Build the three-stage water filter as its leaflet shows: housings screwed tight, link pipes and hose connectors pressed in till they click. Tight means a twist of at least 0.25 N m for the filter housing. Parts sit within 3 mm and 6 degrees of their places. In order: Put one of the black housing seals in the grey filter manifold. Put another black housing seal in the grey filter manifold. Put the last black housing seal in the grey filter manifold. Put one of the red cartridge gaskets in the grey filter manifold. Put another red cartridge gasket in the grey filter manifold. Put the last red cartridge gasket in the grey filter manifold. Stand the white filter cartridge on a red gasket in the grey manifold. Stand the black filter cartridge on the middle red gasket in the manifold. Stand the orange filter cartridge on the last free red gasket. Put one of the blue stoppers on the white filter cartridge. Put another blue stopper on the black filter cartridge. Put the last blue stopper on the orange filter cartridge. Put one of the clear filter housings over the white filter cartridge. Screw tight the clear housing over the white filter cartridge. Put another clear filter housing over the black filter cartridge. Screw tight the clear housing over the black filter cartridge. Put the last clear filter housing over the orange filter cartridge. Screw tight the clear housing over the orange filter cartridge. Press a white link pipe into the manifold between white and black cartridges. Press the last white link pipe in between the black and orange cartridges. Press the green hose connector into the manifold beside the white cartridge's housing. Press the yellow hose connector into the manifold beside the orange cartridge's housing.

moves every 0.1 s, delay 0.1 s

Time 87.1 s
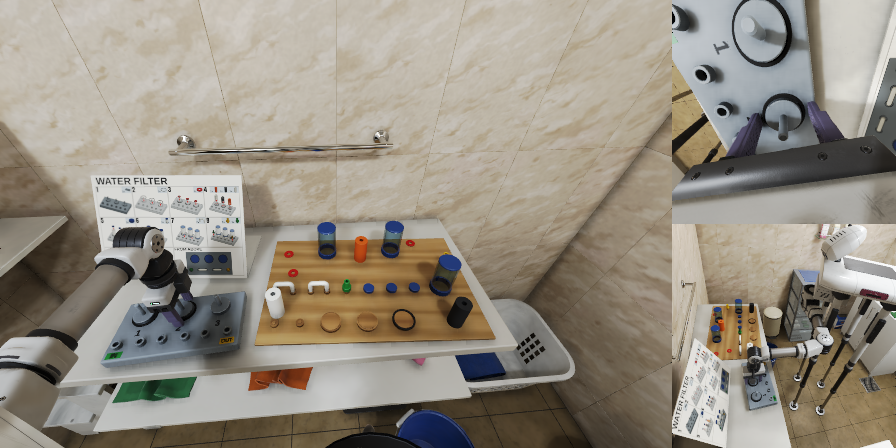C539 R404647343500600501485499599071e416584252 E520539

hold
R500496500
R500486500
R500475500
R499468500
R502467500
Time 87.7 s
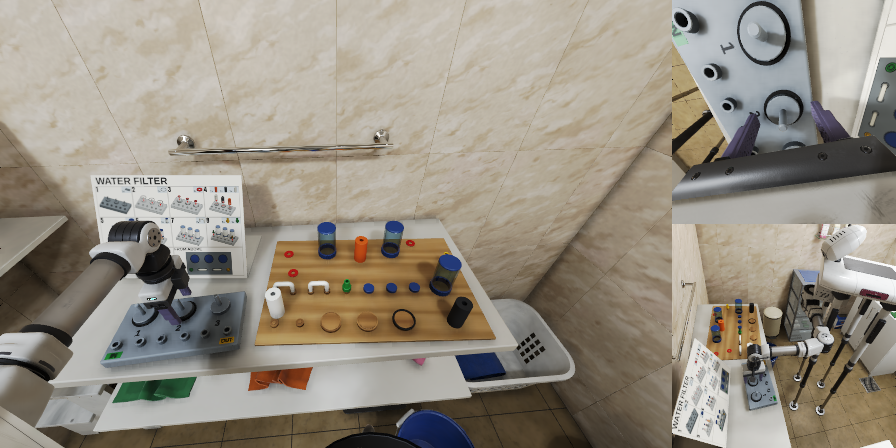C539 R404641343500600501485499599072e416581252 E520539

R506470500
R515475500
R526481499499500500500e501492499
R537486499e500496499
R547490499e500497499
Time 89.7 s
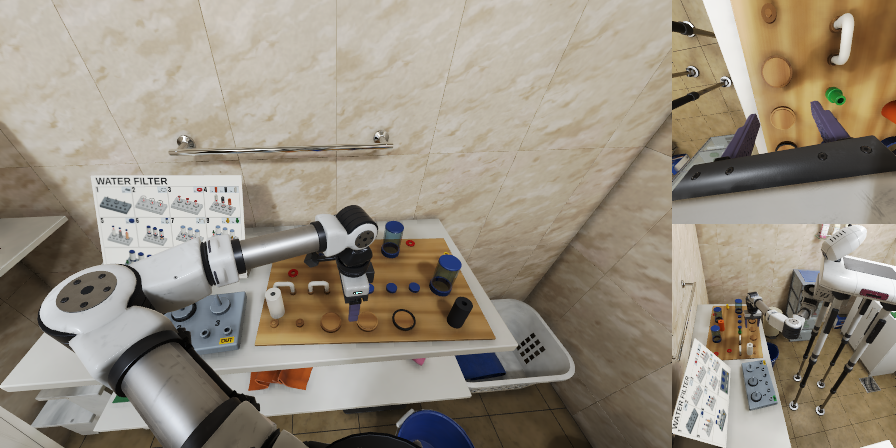C539 R512636340499600500485500599072e432572297 E520539

R554515499
R546513499
R538512499
R527509500
R516505500
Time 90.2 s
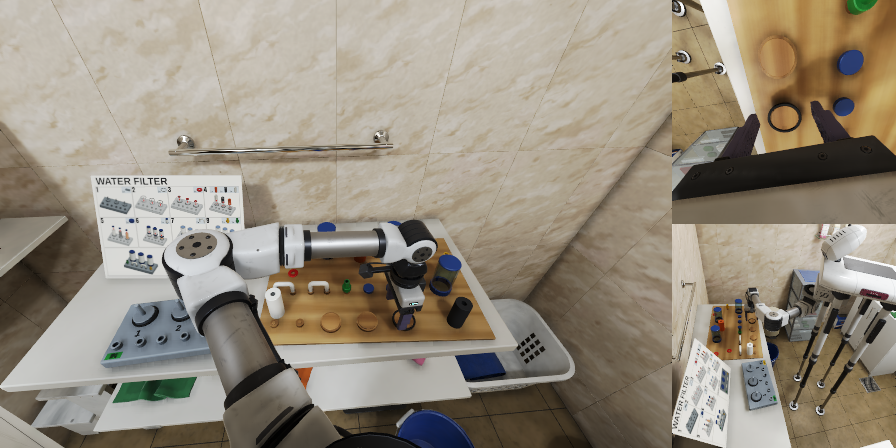C539 R539643339500600500485500599072e451575317 E520539

R507502500
hold
hold
hold
R501506499
R501512499
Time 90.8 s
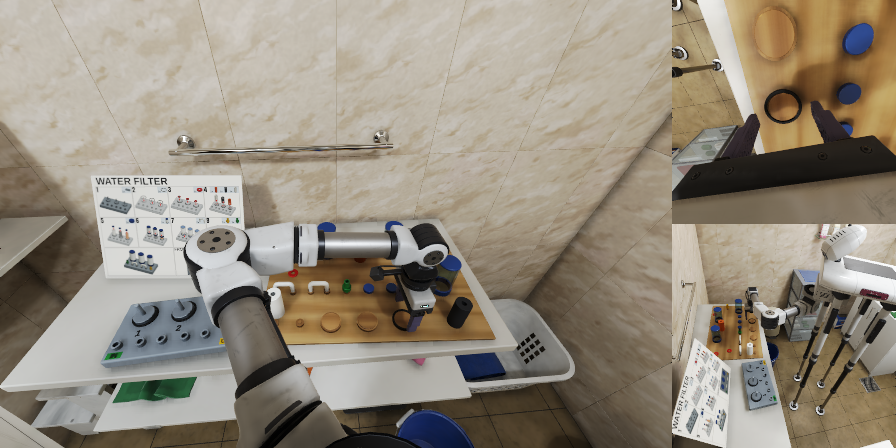C539 R543645339500600500485500599072e455576319 E520539

R501514499
R500511500
R500507500
R500504500
hold
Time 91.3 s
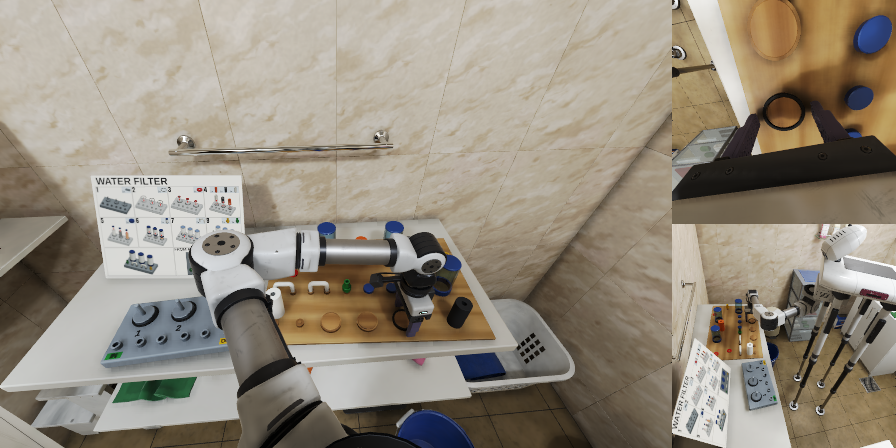C539 R544650339500600500485500599072e455579320 E520539

hold
R500500500500500500478
hold
hold
hold
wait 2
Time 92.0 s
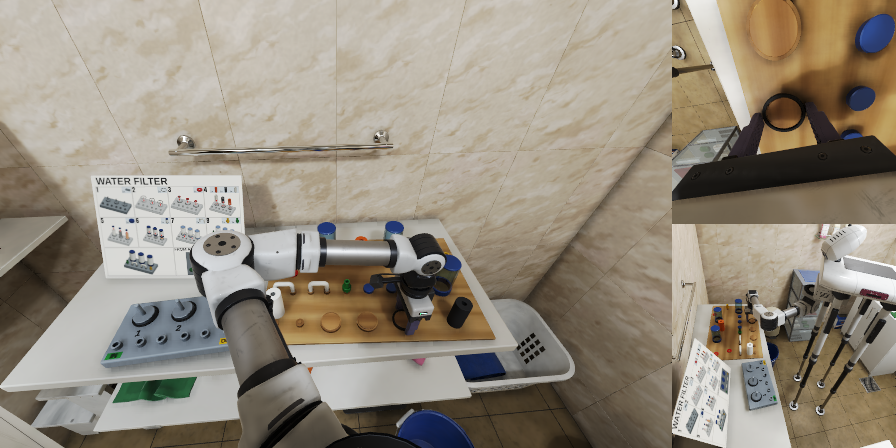C539 R544651339500600500485500599056e455579320 E520539

hold
R500500500500500500493
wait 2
R499494500
R497488500
R489484501
R478483501e480494485
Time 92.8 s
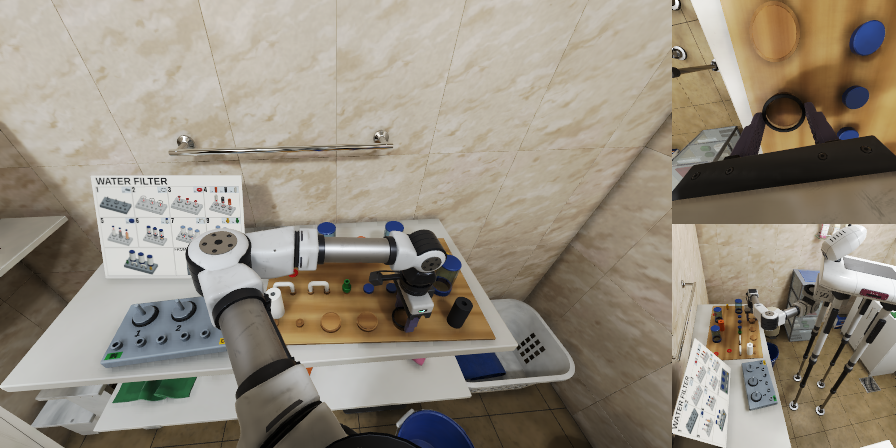C539 R543648339500600500485500599056e455578319 E520539

R466482502
R458481502
R449480503
R444480503
R439481504
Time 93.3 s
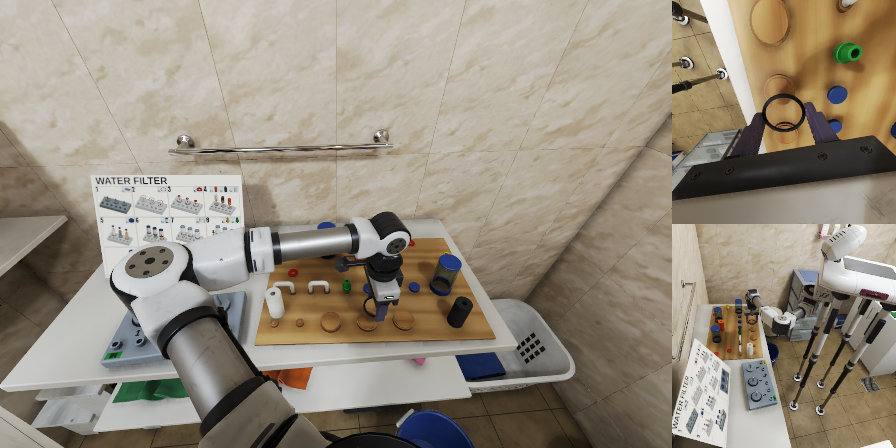C539 R521637340500600500485500599056e440573306 E520539

R435482504
R433484504
R432486504
R432489503e481502455
R432491504
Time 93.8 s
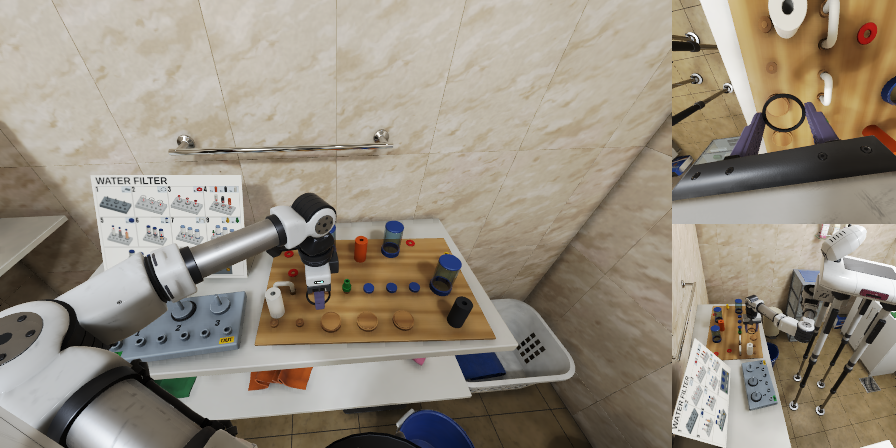C539 R486628342500600500485500599056e423569280 E520539

R432495504
R432498504
R434501504
R438504504
R444507503
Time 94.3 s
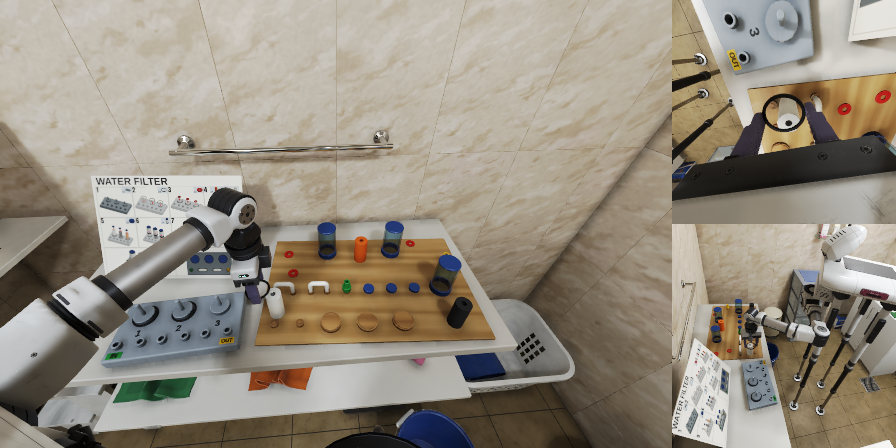C539 R451627344500600500485500599056e417572261 E520539

R449509503
R458509503
R467509502
R480506502
R490504501
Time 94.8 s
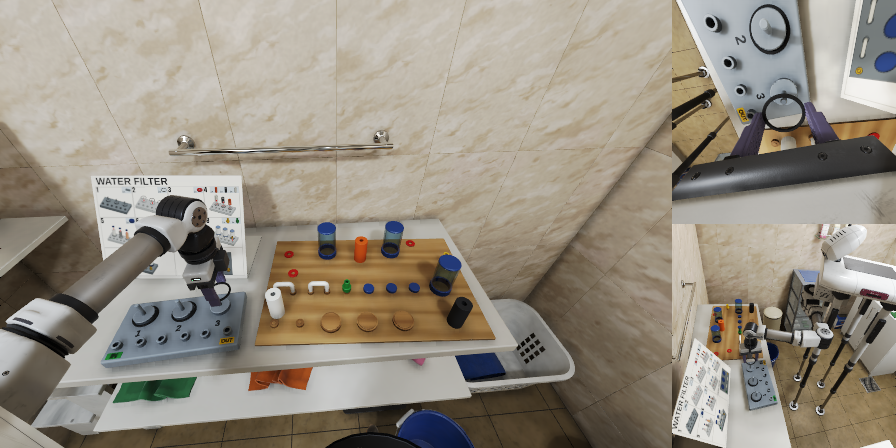C539 R428632346500600500485500599056e416575255 E520539

R496502501
hold
hold
hold
R500506500
R500512500500500499500
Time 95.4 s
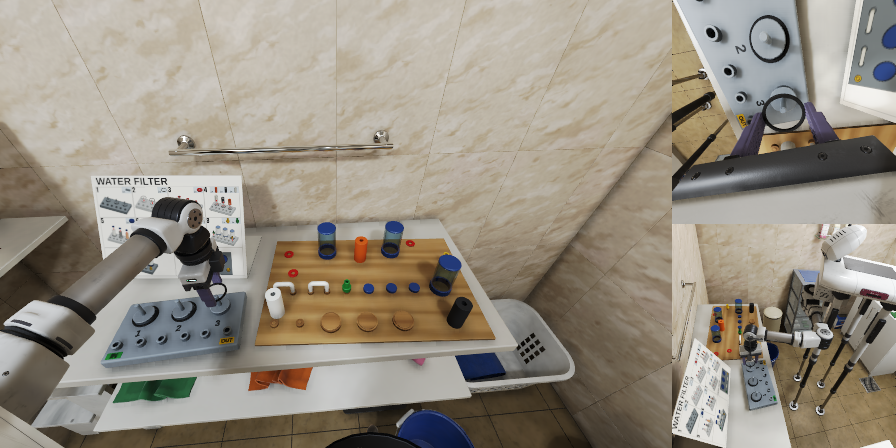C539 R426632346499600500485500599056e416575255 E520539

R500518500
R500521500
R501521499
R501520500
R500516500
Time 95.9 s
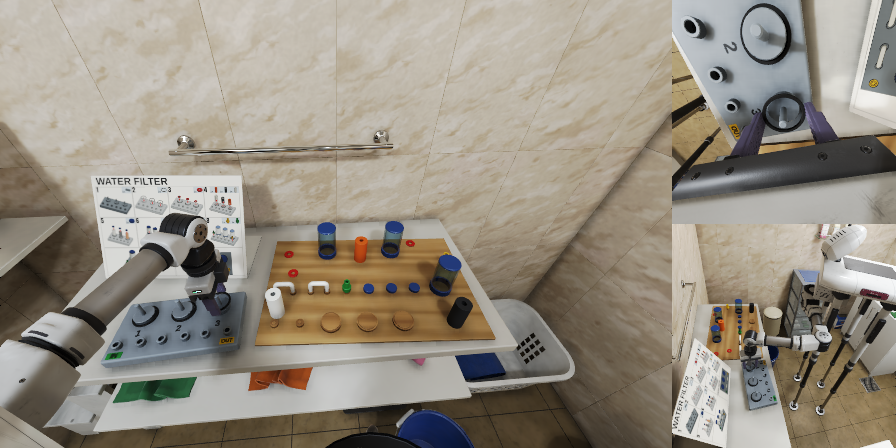C539 R426642346500600500485500599056e416580255 E520539

R500513500
R500507500
R500503500
R500502500
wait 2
R500502500499500500516
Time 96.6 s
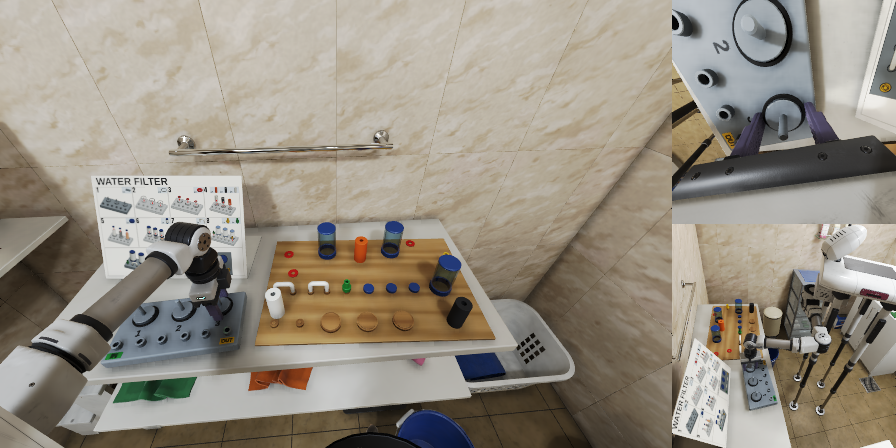C539 R426647346500600501485499599056e416582255 E520539

hold
hold
hold
R500502501
hold
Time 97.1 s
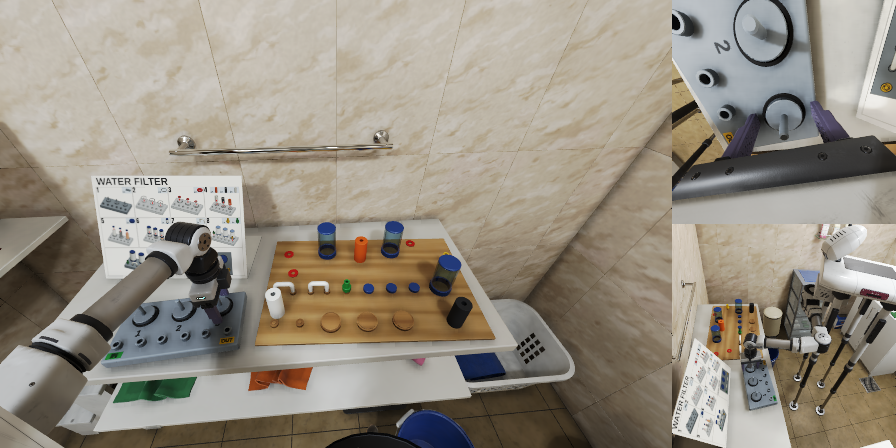C539 R426647346500600500485500599071e416582255 E520539

R500498501
R500490501
R500482500
R500476500e500493499
R500474500e500492499
R500474501e501487502
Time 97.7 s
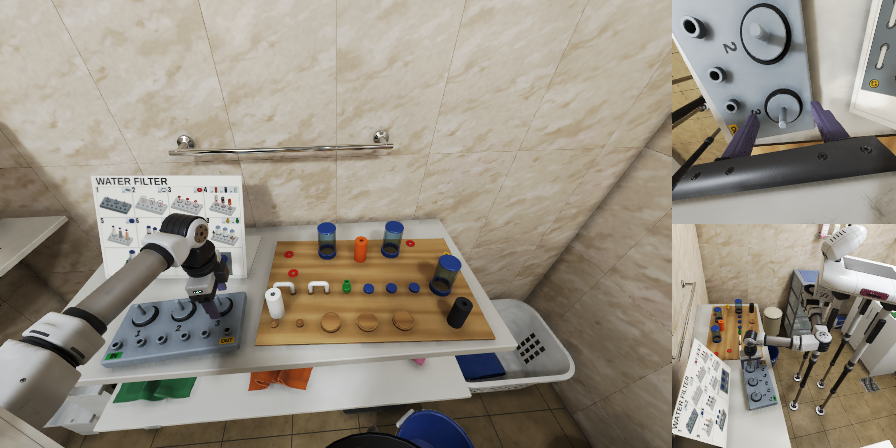C539 R426640346500600500485500599072e416580255 E520539

R504477504500501500472e501488503
R512481509e502491510
R520486515500502500500
R526492520500503500500
R530496524500503500500
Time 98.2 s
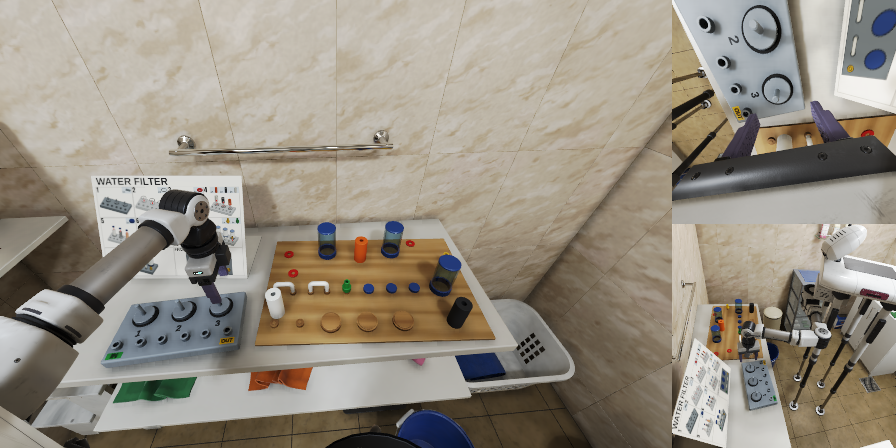C539 R431629349500600500487500599065e417574259 E520539

R534500527500504500500
R537504529500504500500
R538508530500504500500
R537511529500504500500
R536514528500504500500
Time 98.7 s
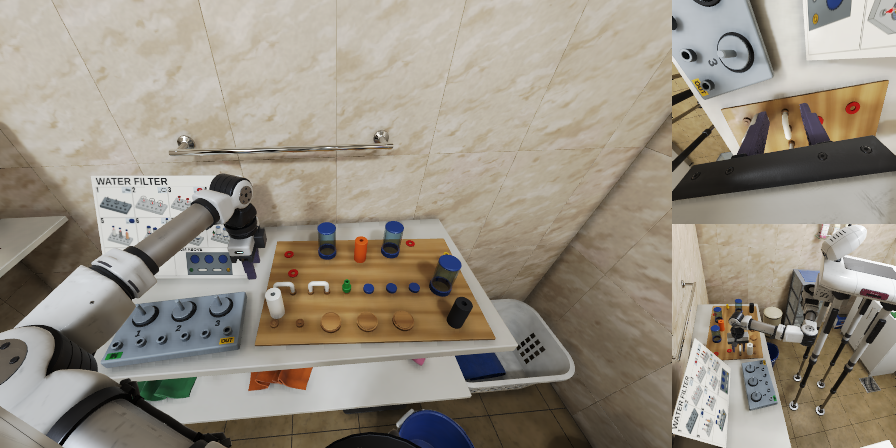C539 R449630363500600500494500600044e422574277 E520539

R533516525500503500500
R529519522501503500500
R523522518
R516526512500502500500
R509523507
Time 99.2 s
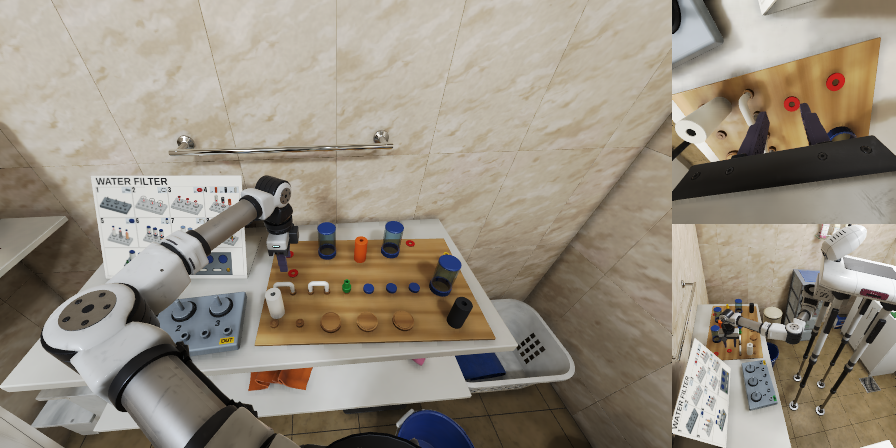C539 R466639376500600500499500600044e429578293 E520539

R504517503
R501508501
R500503500
R500501500
hold
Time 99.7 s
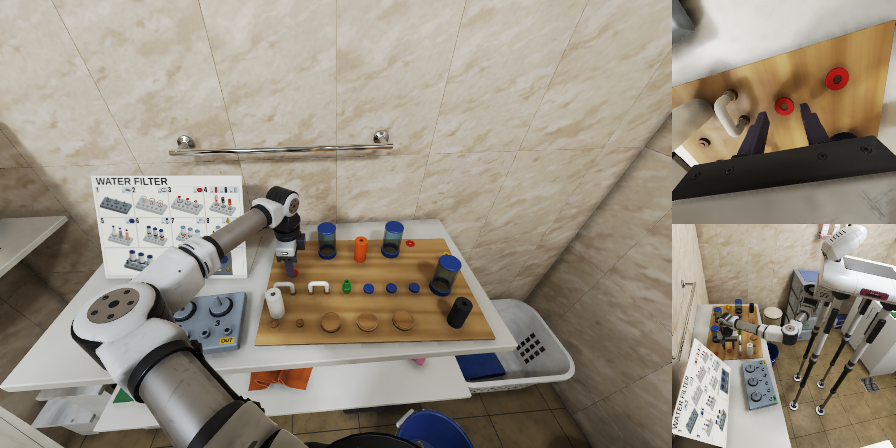C539 R468646378500600500500500600044e431582295 E520539

hold
R500506500
R500512501
R500514501
R500511500
R500506500
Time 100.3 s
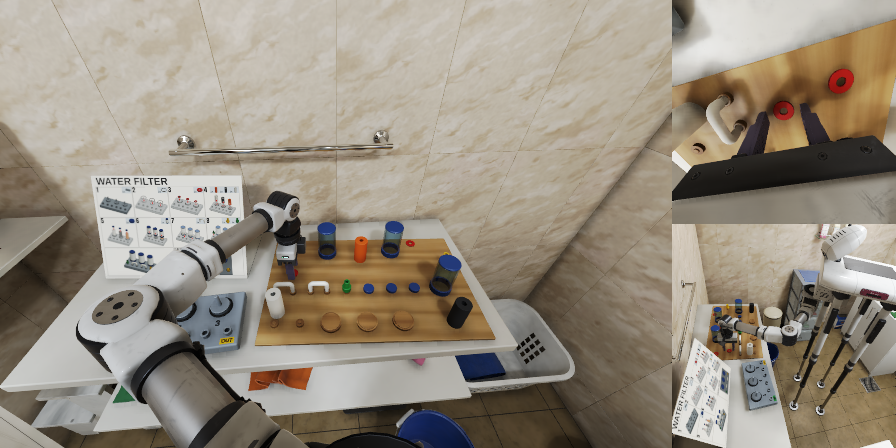C539 R468650378500600500501500600044e431584295 E520539

R500503500
hold
hold
R500500500500500500478
hold
hold
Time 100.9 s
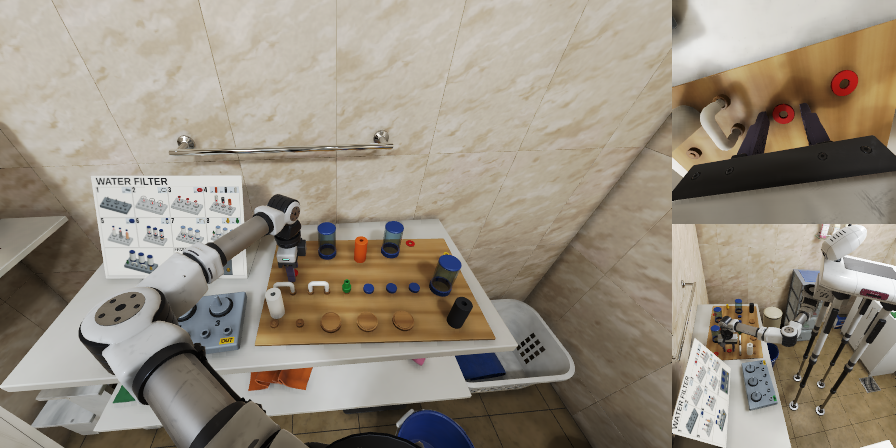C539 R468652378500600500500500600044e431585295 E520539

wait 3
R500500500500500500492
hold
hold
R500492500
R498484499
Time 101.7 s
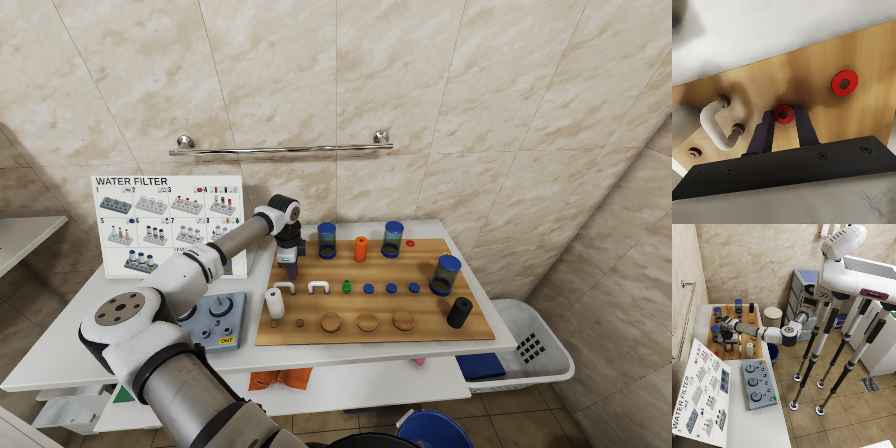C539 R468652378500600500500500600028e431585295 E520539

R494476498
R490474495
R483473492500499500500
R476473489e490491483
R469476486500498500500e488493478
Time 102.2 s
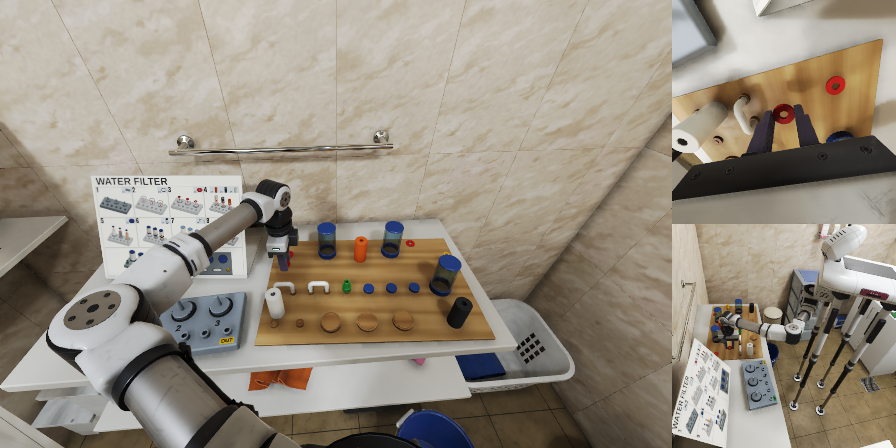C539 R463639376500600500500500600028e429579292 E520539

R462480483e487491474
R456484480500498500500
R452487478500497500500
R450490477499497500500
R449493477499497500500
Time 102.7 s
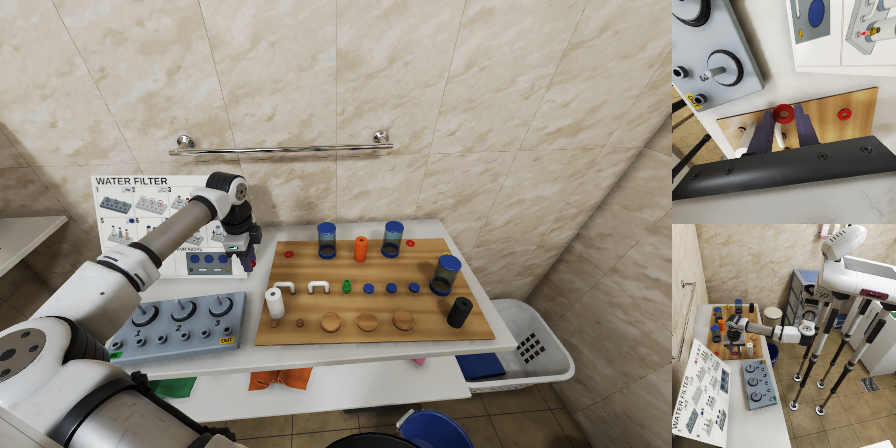C539 R441630366500600501496499600028e422574278 E520539

R449496477500497500500
R449497477
R449499477500498500500
R449500477500497500500
R449502477500497500500
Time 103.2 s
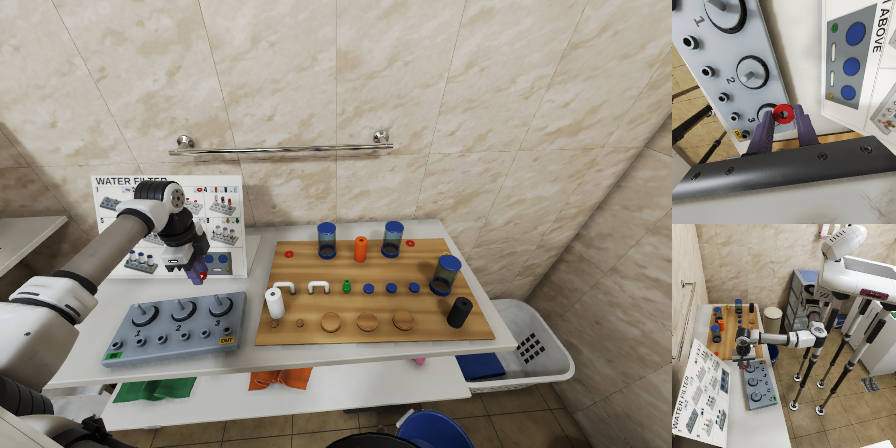C539 R413628353500600500491500600028e418574263 E520539

R450504477500497500500
R454506479
R458507481500498501500
R465507484500498501500
R472507487
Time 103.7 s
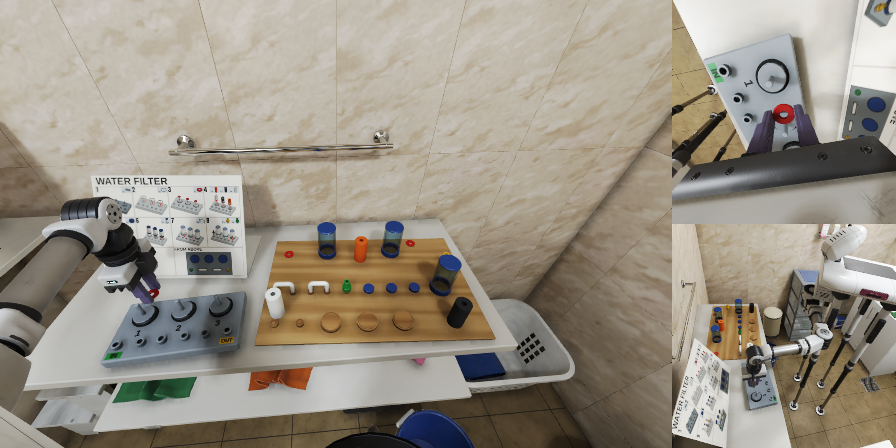C539 R389630342500600500487500599028e416575256 E520539

R482506492500499500500
R490504496
hold
hold
hold
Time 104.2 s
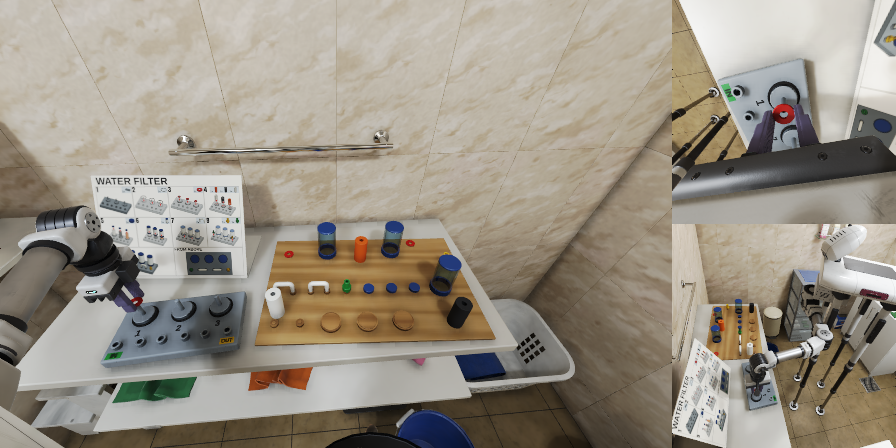C539 R382632339500600500486500599028e416577255 E520539

R499502500500500501500
R498504500
R499509500
R500512500
R500512500
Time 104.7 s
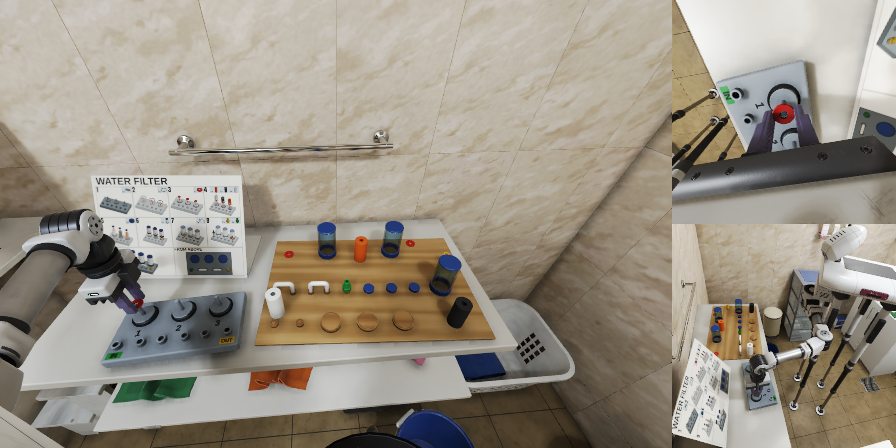C539 R381635339499600500486500599028e416577255 E520539

R500508500
hold
hold
hold
R500506500
R500512500
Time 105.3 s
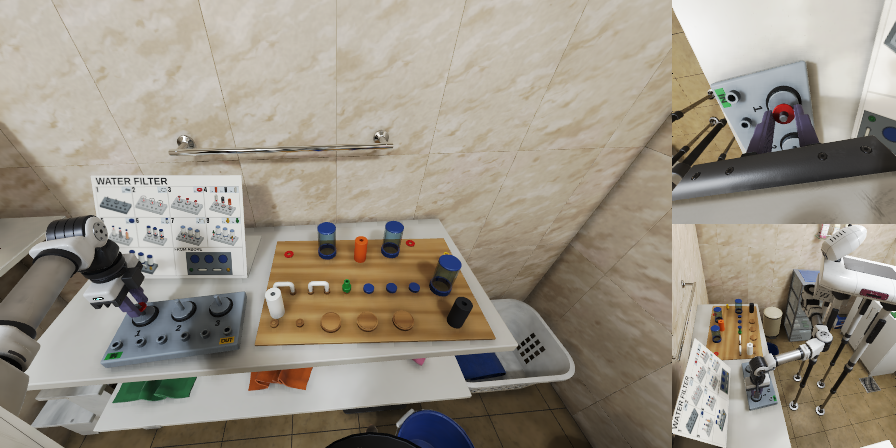C539 R382638339499600500486499599028e416579255 E520539

R500514500
R499511500
R500507500
R500504500
hold
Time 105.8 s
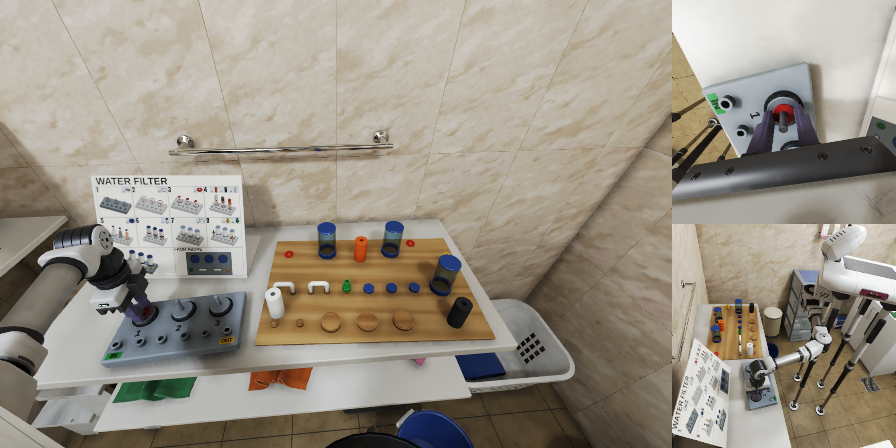C539 R381643339499600500486499599028e416582255 E520539

hold
R500501500499500500516
hold
hold
hold
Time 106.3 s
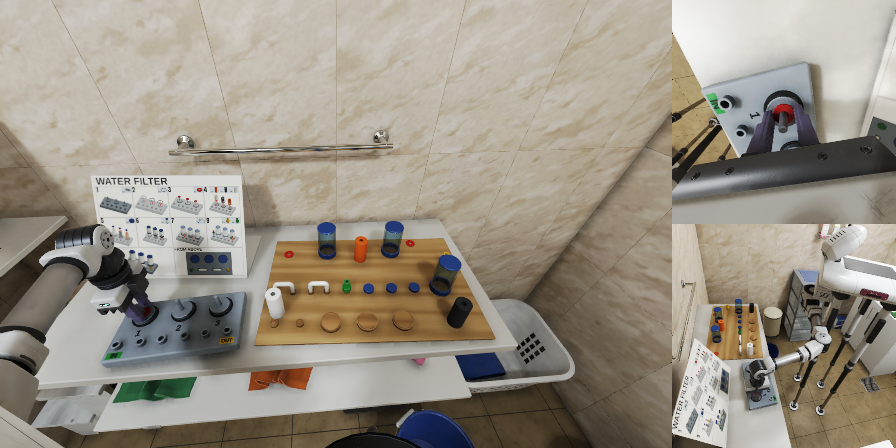C539 R381643339499600500486500599028e416582255 E520539

hold
hold
R500496501
R500487500
R500477500
R500471500
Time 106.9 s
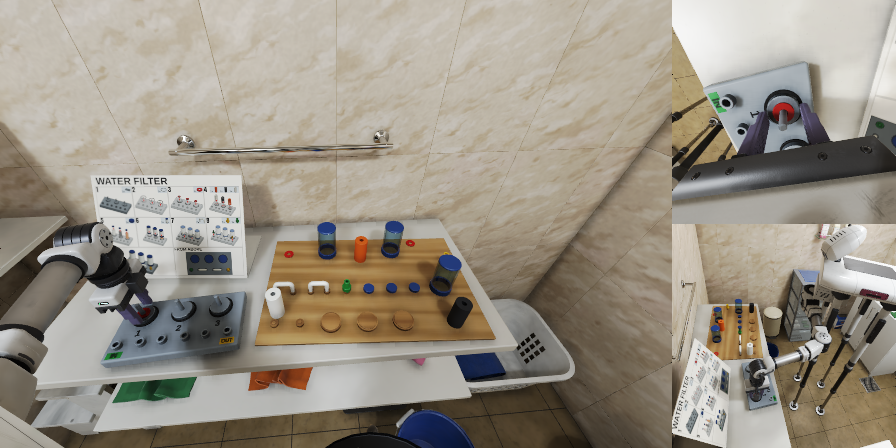C539 R381641339499600500486500599044e416580255 E520539

R505471504500499500500
R512474509500497500500
R520480513500495500500
R527484517500493500500
R534488520500491500500
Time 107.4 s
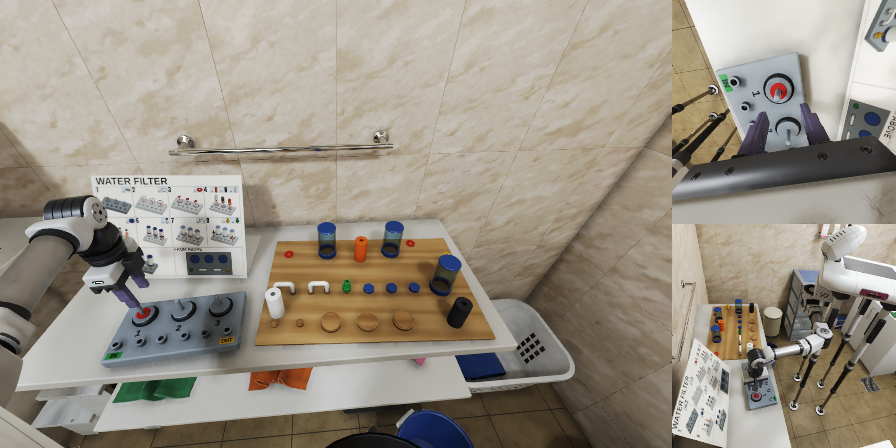C539 R386628342499600500482500598044e416573256 E520539

R540491521500490500500
R545495523500489500500e503498514
R548498523500489500500e503501517
R550500524500489500500
R551502524500488499500
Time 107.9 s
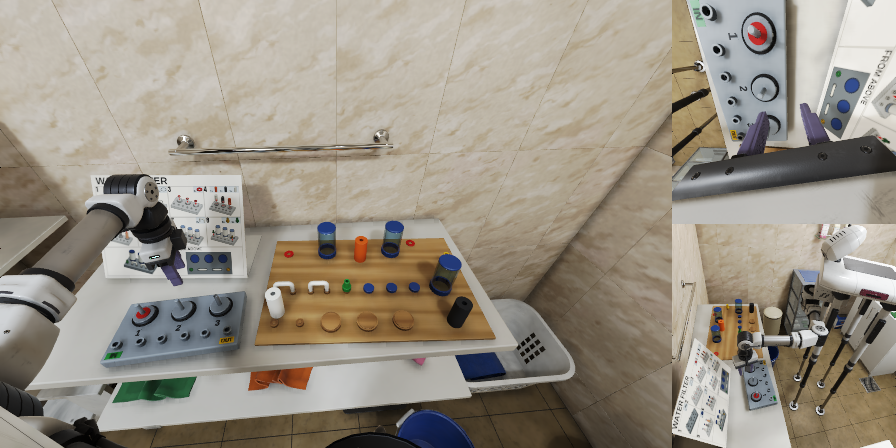C539 R408624354499600500464500593044e418571263 E520539

R551505525500488499500
R550507526500488500500
R548509528500488500500
R546511530500488500500
R543514532500489500500
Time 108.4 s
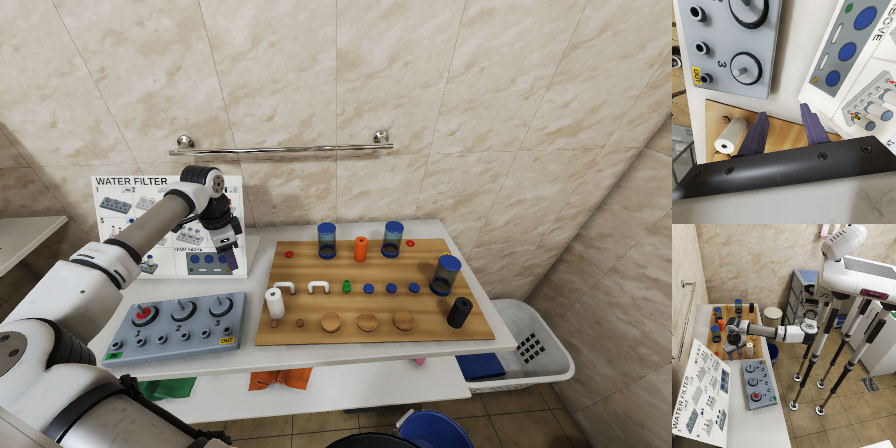C539 R434626367499600500445500583044e422572277 E520539

R540516534501489500500
R535519534501490500500
R529522534500490500500
R524522532500491500500
R520522529501493500500
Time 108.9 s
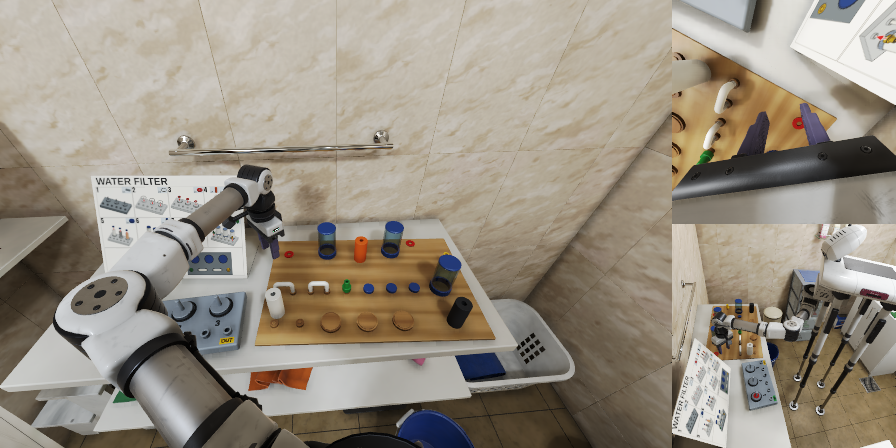C539 R454636385500600499429500571044e432576297 E520539

R515520525501494500500
R510518521501495500500
R506514515
R504509508500498500500
R502503504500499500500
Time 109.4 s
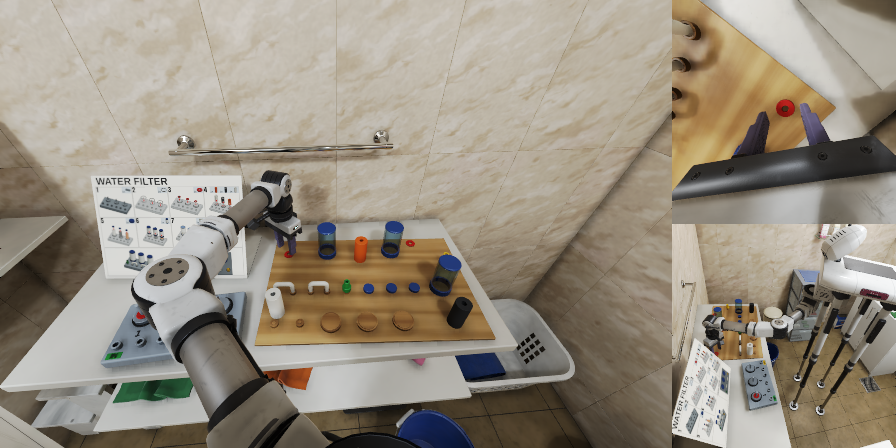C539 R462646397500600500422500563044e441581308 E520539

hold
hold
hold
hold
R499506499
R499512499
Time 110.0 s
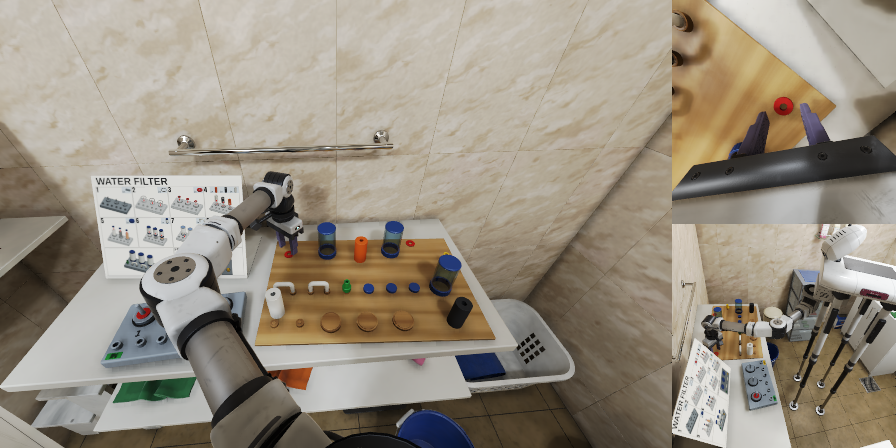C539 R462647398500600500422500562044e442582309 E520539

R500514499
R500511500
R500507500
R500503500
hold
